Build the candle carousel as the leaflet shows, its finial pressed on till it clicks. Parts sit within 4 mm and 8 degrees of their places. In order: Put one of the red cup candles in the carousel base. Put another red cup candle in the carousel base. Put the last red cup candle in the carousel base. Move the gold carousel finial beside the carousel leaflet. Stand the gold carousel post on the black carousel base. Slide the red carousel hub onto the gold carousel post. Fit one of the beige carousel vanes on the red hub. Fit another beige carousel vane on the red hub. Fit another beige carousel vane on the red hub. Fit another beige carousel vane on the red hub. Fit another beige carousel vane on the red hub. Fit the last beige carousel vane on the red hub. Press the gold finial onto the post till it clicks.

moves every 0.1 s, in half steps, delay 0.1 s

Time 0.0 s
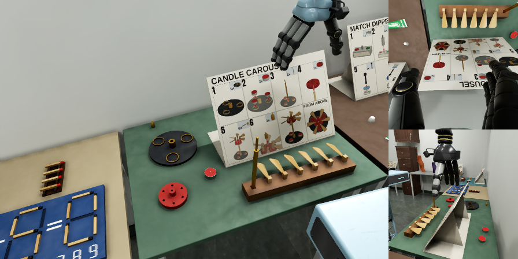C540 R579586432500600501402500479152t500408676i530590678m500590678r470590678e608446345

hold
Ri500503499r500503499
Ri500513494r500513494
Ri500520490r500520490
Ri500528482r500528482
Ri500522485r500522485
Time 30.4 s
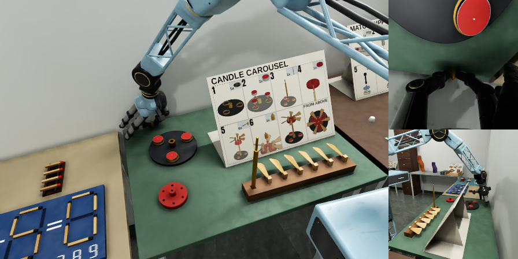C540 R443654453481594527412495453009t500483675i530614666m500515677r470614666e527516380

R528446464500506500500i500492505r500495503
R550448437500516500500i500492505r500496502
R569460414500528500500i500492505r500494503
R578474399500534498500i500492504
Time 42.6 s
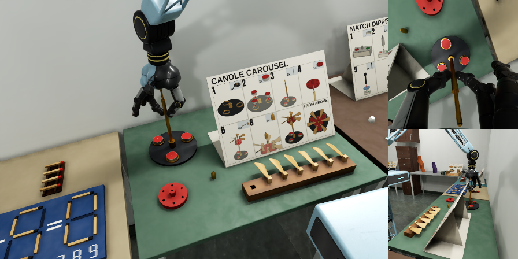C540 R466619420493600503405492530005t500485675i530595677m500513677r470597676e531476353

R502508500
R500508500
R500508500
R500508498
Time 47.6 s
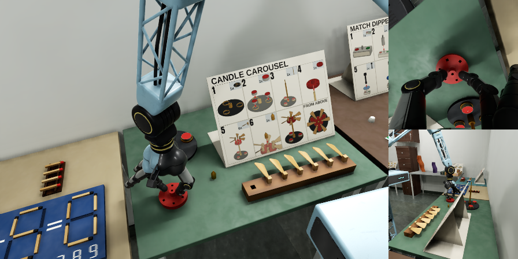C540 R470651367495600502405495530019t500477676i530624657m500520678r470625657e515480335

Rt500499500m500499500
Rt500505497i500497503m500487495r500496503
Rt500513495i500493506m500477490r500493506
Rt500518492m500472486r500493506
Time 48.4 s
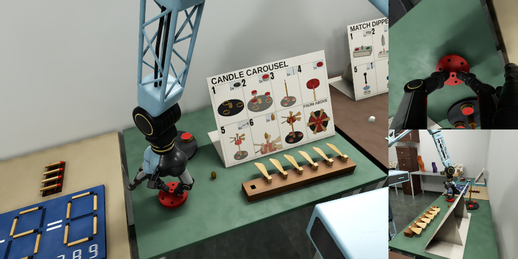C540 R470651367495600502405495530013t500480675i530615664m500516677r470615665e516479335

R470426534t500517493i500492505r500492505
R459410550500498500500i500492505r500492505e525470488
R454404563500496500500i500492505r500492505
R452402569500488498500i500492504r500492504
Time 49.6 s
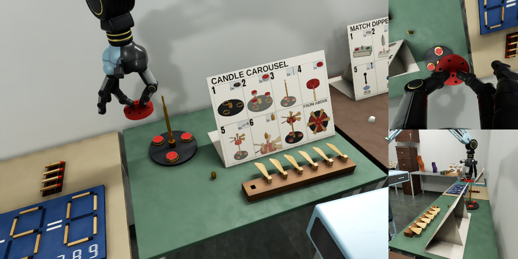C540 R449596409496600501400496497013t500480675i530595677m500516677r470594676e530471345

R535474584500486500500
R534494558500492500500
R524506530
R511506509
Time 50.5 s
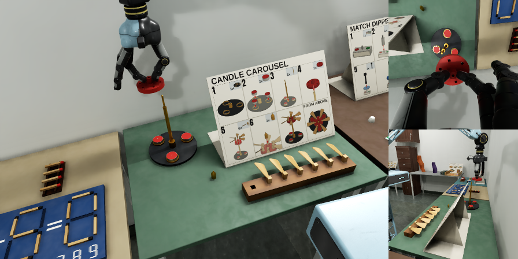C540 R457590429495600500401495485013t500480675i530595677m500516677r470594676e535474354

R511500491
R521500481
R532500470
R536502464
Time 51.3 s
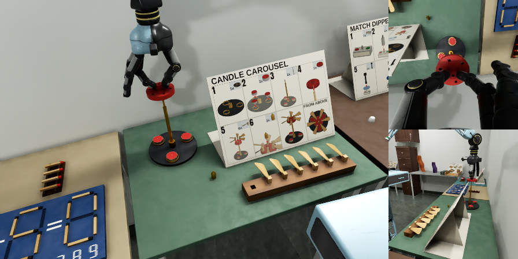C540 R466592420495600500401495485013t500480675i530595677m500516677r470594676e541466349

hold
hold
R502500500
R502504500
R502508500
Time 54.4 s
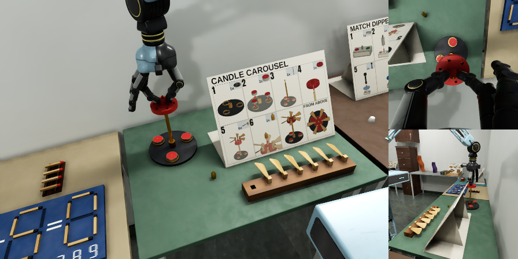C540 R466605420494600501401495486013t500480675i530595677m500516677r470594676e538471352

R502498500500484500500
R502498500500482500500
R500500500500484500500
R500500500500490500500
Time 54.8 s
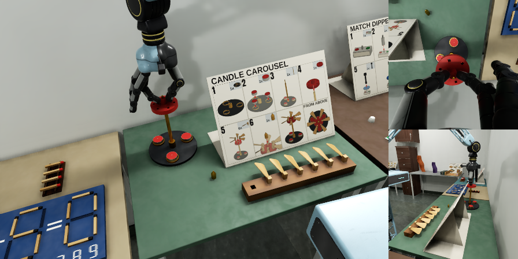C540 R467605419494600500403495476013t500480675i530595677m500516677r470594676e539471353

hold
hold
hold
Rt500513495m500480492
Rt500504499m500493498
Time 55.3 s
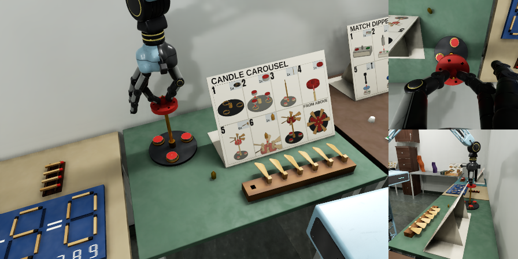C540 R466605420494600500404495473013t500480675i530595677m500516677r470594676e539471354

Rt500499500m500501500
R500498500
hold
Rt500499499m500500499
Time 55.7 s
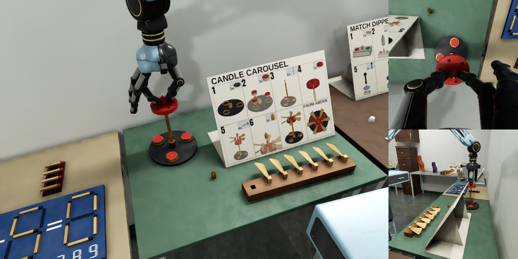C540 R466605420494600500404495473017t500479675i530595677m500519678r470594676e540471354

Rt500497500i500504498m500503500r500504498
Rt500495500m500504500
Rt500496500m500504500
Rt500498500i500513493r500512494
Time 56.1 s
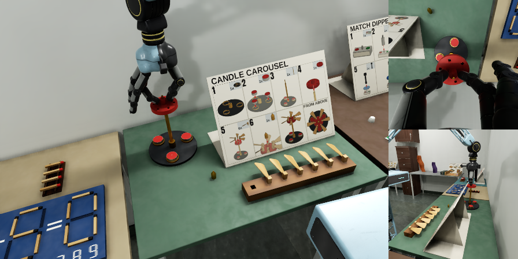C540 R466605420494600500404495473023t500476675i530597675m500522678r470597675e539471354

Ri500518489m500502500r500515492
Rt500499501i500518488r500520488
Ri500515489
Ri500511492r500512491
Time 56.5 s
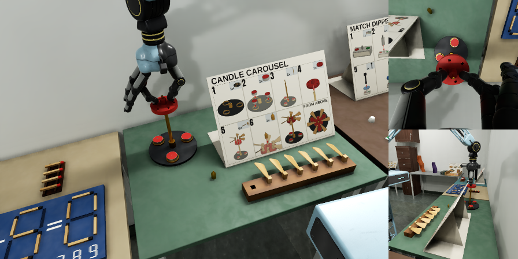C540 R466605420494600500404495473026t500474675i530615665m500524678r470614665e539471354

Ri500508494r500508494
R500498498
R500488498
R502478500t500502500m500499501r500501499
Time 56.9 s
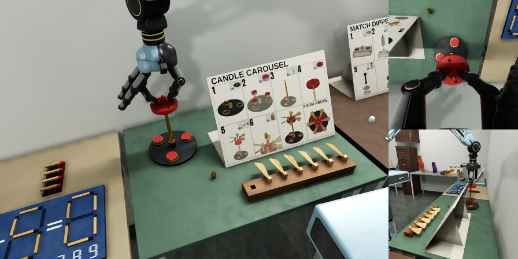C540 R466604419495600500404495473027t500473676i530625657m500524678r470624658e540470353

R502468500t500501500m500499500
R506466496t500506498i500499501m500492498r500498501
R521476483t500501500i500500499m500499500r500500499e513476481
R542492469t500504499i500499500m500495499r500499500e522468475
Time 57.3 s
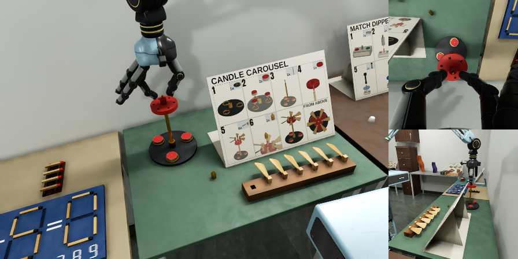C540 R467598419494600500404495473021t500476675i530624657m500520677r470623658e542466350

R567510454t500510497i500497503m500486495r500497503e534462472
R586526441t500501500i500503497m500499500r500501499e542460471
R596536436t500498501i500504497m500504502r500501499e542462473
R596542436i500504496r500503498
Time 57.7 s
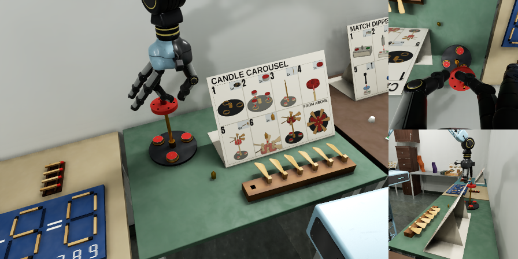C540 R480600410494600501404495473007t500481674i530620661m500512675r470622659e548460345

R596550438498500500500
R598554440
R596556440498502500500
R594556442
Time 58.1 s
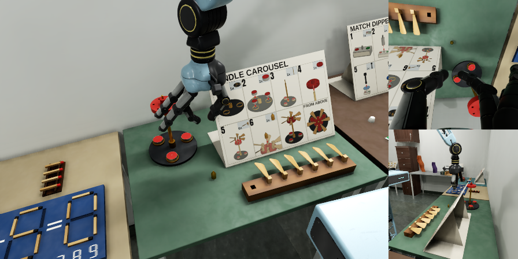C540 R504613394494600500404494473020t500477676i530624657m500521678r470625656e558453342

R594560442498502500500
R594562444
R594564446
R592564446
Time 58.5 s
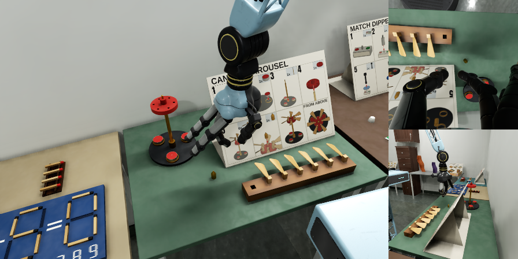C540 R524626381493600500404493475020t500477676i530624657m500521678r470625657e563453345

R581562451
R569554460
R548538473
R529524484
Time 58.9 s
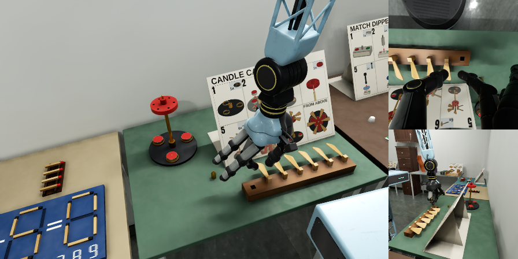C540 R540638372494600500403494475020t500477676i530624657m500521678r470625657e564457354

R515512491
hold
hold
hold
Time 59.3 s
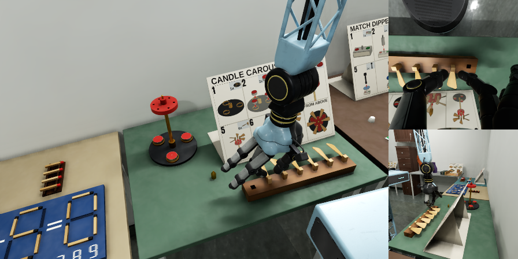C540 R543641370494600500403494475020t500477676i530624657m500521678r470625657e564458355

R498508502
R498516502
R498520502
R498522500t500501500m500498500
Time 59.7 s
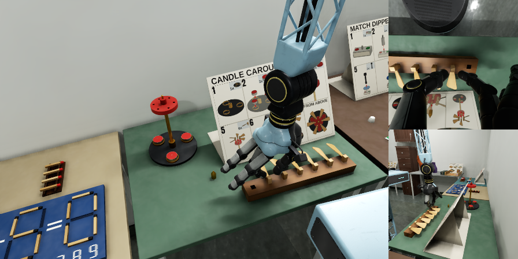C540 R542642370494600500403494475020t500477676i530624657m500521678r470625657e563460356

R500520500t500505500m500495500
R500518500m500494500
R500512500m500494500
R500506500t500505500m500494500
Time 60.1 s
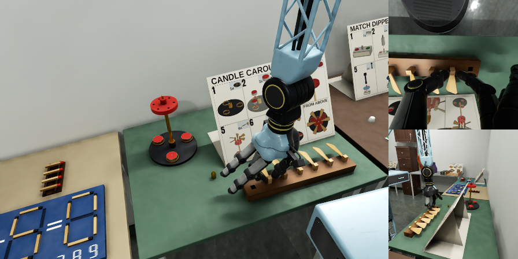C540 R542647370494600499403494475012t500480676i530624657m500516678r470625657e560464360

Rt500505500m500494500
Rt500501500m500497499
Rt500504498i500497503m500492496r500498502
Rt500507496i500493506m500486493r500494505
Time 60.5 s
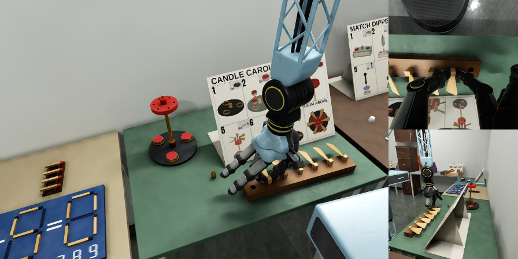C540 R542647370494600500403494475009t500482676i530624657m500514679r470625657e560464361

Rt500509496i500493506m500485493r500491508
R500488500t500510496i500492506r500491507
R498472500i500492506r500492506
R484454501500498500500i500492506r500492506
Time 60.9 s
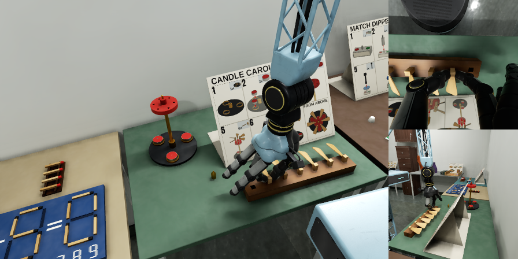C540 R542646370494600500403494475007t500483675i530616664m500513678r470616665e561462358

R466442506500492500500i500492505r500492505
R437434514500480500500i500492505r500492505
R413430521500468500500i500492505e497468444
R400430528500458500500i500492505r500493504e495478456
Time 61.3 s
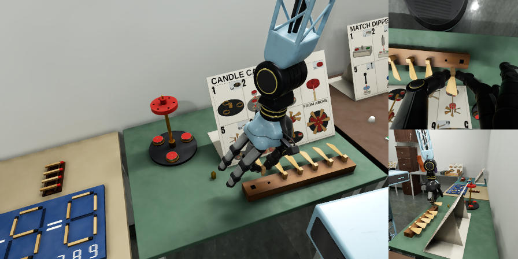C540 R535635372494600499406494468006t500483675i530608670m500513678r470607670e563455349

R398434530500452500500i500492504r500494503
R400440534500450500500
R398442536502450502500r500496502
R395444540502452502500i500496502r500496502
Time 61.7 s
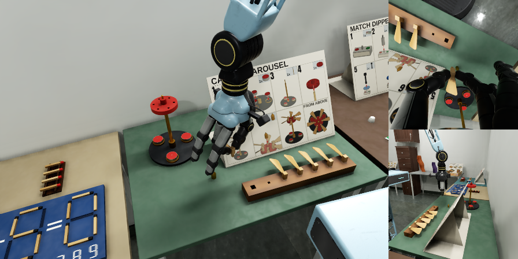C540 R513620378495600498422494437006t500483675i530598675m500513678r470600674e562452343

R399446544500452502500
R401448548500452502500
R401450552500452502500
R402452556500452502500r500498500
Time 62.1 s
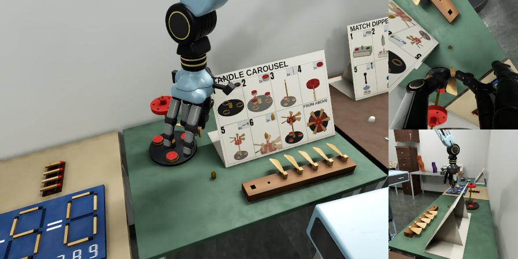C540 R491608388495600496451494413006t500483675i530595676m500513678r470597676e560455347

R404454564500452502500e471538540
R409458573500452504500
R413464577502452504500
R427476584502462502500
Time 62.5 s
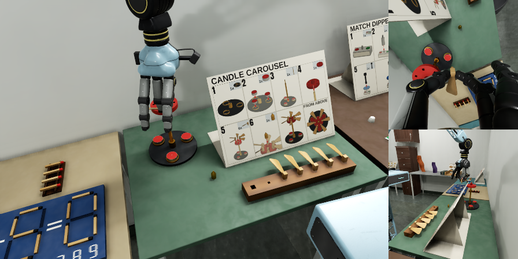C540 R468597403496600494490494401006t500483675i530594677m500513678r470595676e553467360

R441490581500476502500
R464508558500488502500
R486518533
R497512512
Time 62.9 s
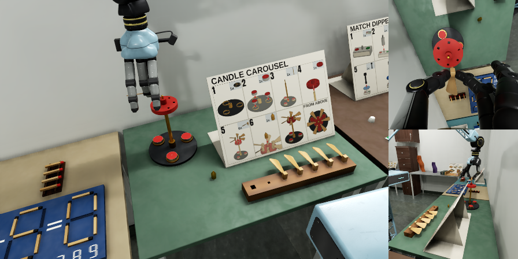C540 R457596418497600493507493400006t500483675i530594677m500513678r470595676e547478368

R500504502
hold
R500502500502500500500
R500500500
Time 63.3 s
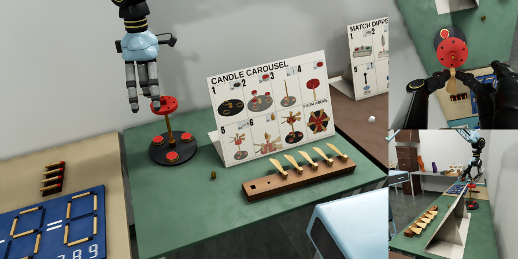C540 R457597419497600494507494400006t500483675i530594677m500513678r470595676e547478368

R500500500
R502504500
R502510500
R500512500
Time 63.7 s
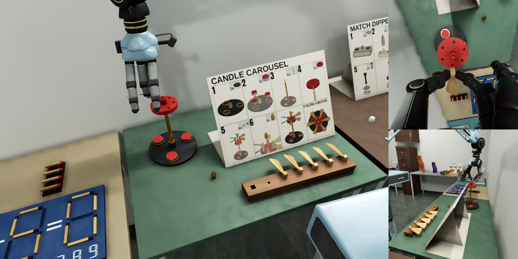C540 R457597419497600494507495400006t500483675i530594677m500513678r470595676e547478368

R500510500
R500510500
R502512500
R500512500
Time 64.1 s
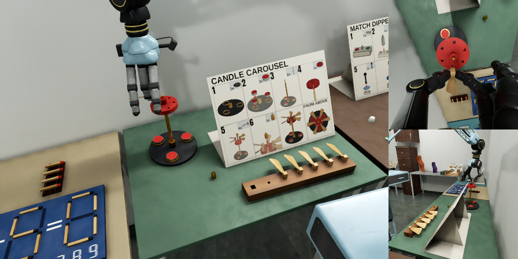C540 R457600419497600494507494400006t500483675i530594677m500513678r470595676e547479369

R500510500
R500508500
R500508500
R500510500
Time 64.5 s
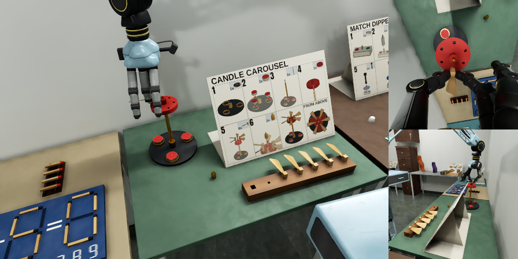C540 R457603419497600494507494400006t500483675i530594677m500513678r470595676e546480369

R500510498500498500500
R502508498
R502504500
hold
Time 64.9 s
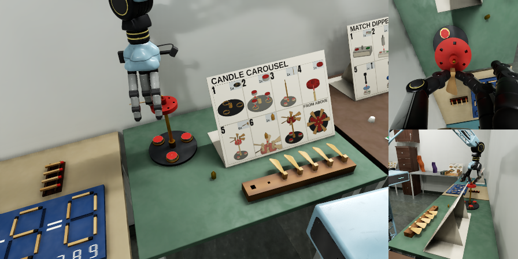C540 R457605419497600494508494400006t500483675i530594677m500513678r470595676e546481370

hold
hold
Rt500506498m500491497
R500498500t500501500m500498500
Rt500499500m500501500
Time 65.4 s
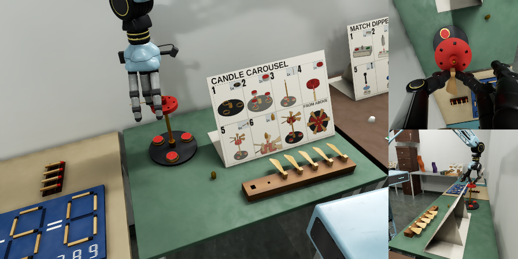C540 R457605419497600494508494400007t500482675i530594677m500513678r470595676e546481370

hold
Rt500499499m500501499
Rt500499499
Rt500497500i500502499m500503500r500502499
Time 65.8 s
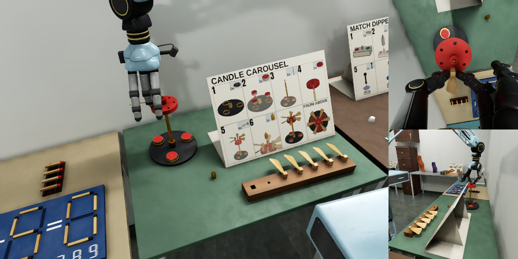C540 R457604419497600494508494400010t500481675i530594677m500515678r470595676e546481370

R500492500m500503500
R502482500t500499500i500505497m500502500r500505498
R506466498t500496500i500516491m500504500r500514493
R512450495498502500500t500497500i500519489r500517491
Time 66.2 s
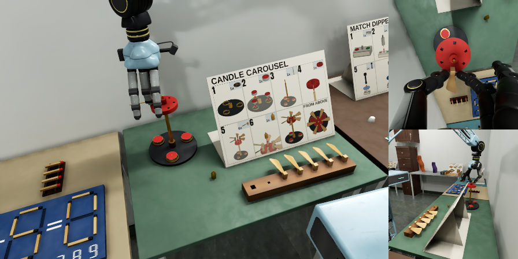C540 R457602419497600494508494400015t500479675i530597675m500517678r470598674e546480369

R535450486498508500500t500498501i500520488r500516490
R566466474500516500500i500515489r500515489
R590488463500526500500i500510492m500501500r500512491e551434455
R603508456500536498500i500506495r500509493
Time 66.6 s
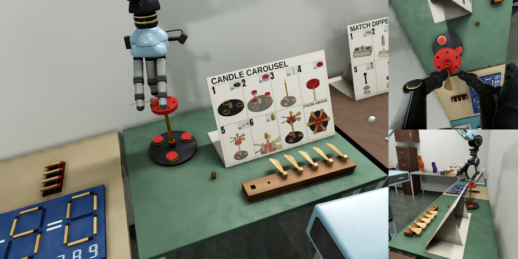C540 R470594414496600495496494400021t500476676i530621660m500521678r470620661e556467362

R607526455498544498500i500503497
R607536453498546498500r500501499
R607542453498546498500r500501499
R605546454498546498500i500504496
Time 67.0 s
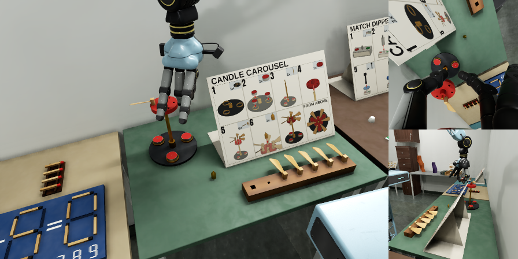C540 R490600405495600496467494406021t500477676i530621660m500521678r470623659e563458354

R601550454498546498500i500505496
R601552454498546498500
R599554454498546498500i500504496
R597556454498544498500
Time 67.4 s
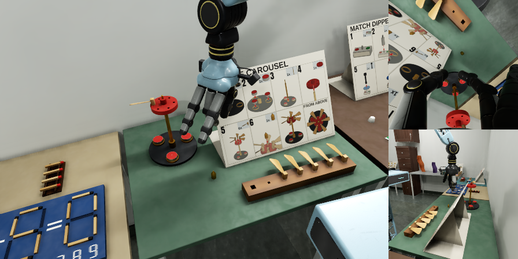C540 R512611394494600497436494424021t500477676i530624658m500521678r470623659e570452348

R597560454498544498500i500501499
R597562456500546498500
R595562456500546498500
R593564454498544500500
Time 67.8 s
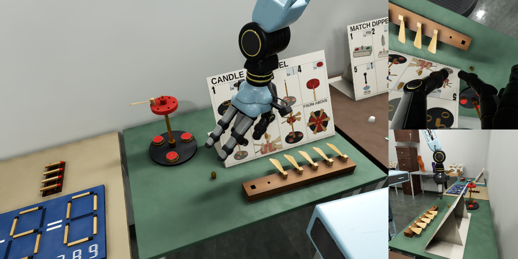C540 R536626383494600499411494454021t500477676i530625656m500521678r470623659e572452348

R587564455498536500500
R579560461498526498500
R560548470500516498500
R537532480
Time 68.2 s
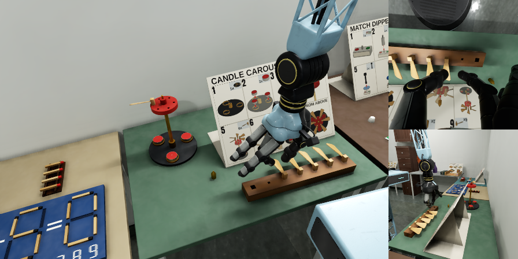C540 R552638375494600499404494474021t500477676i530625656m500521678r470623659e573457357

R521516489
hold
R500502500500500500500
hold
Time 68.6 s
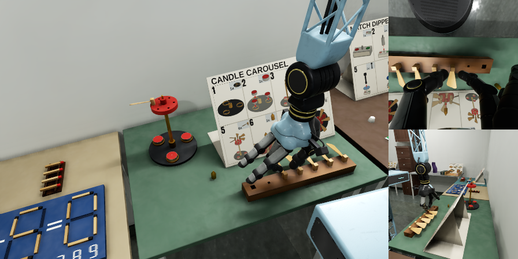C540 R555641373494600500403494475021t500477676i530625656m500521678r470623659e574458359

hold
R500504500
R500512500
R498518502
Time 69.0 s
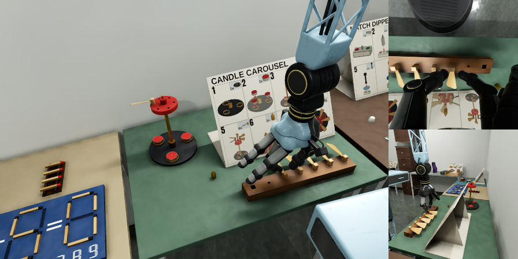C540 R555641373494600499403494475021t500477676i530625656m500521678r470623659e573458359

R498522502t500501500
R498522500t500505500m500496500
R500520500t500506500m500495500
R500514498t500506500m500495500
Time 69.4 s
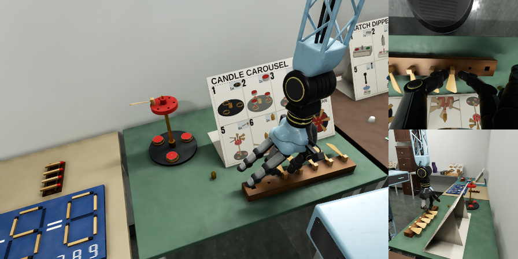C540 R554646374494600499403494475018t500479676i530625656m500520678r470623659e571462363

R500508498t500506500m500495500
R500504500t500506500m500495500
Rt500500499m500495500
Rt500503498i500499501m500496498
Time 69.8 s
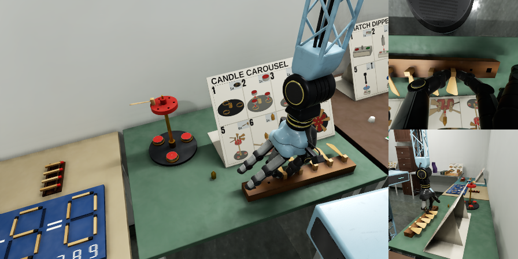C540 R554648374494600499403494475008t500483677i530625656m500515679r470623659e570464365

Rt500506497i500495505m500490496r500499501
Rt500511496i500493506m500486493r500494505
R500492500i500493506m500486494r500491507
R500478500i500492506m500486494r500491507
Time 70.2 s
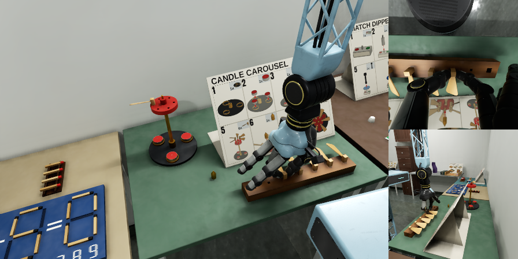C540 R554647374494600499403494475007t500484676i530619662m500514678r470618663e570464365

R492456502t500510496i500492506r500492506
R482436505i500492506r500492505
R457420513500494500500i500492505r500492505e511444423
R432412524500486502500i500492505r500493504e503448416
